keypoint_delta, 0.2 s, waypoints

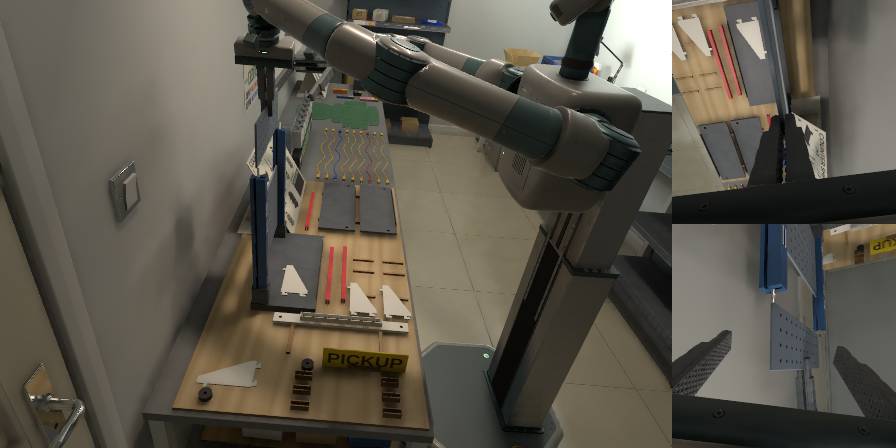R -97 361 1271, -39 47 -79, 86 -13 -50, 126. L -144 351 1078, 0 98 18, -100 0 4, 4. Base. Camera 861, 4 53 85, 100 -7 0

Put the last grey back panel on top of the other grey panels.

R499499499501501500502503501 L500522499506501499497501499 B500500500
